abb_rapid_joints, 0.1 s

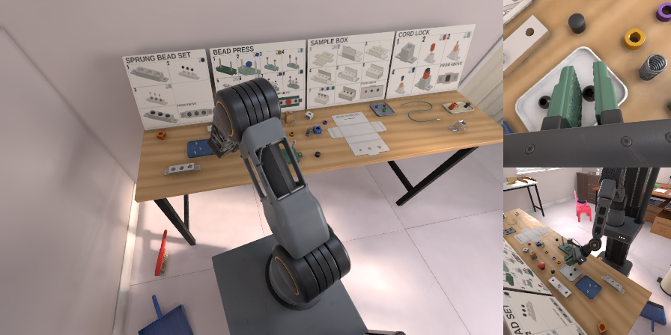R joints -9 45 107 -104 43 -35, 604 -35 57, 59 -57 -57, -69 -72 1, 15. Torso joints 485. Camera 8 141 703, 54 -20 -81, -35 -94 0
MoveAbsJ [-9.5,45.2,106.5,-103.7,42.7,-34.7], vmax, fine, tool0;
g_MoveTo 15.5;
Set_torso [485.2];

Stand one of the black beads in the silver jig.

MoveAbsJ [-12.9,41.5,109.7,-106.8,41.4,-34.4], vmax, fine, tool0;
g_MoveTo 9.8;
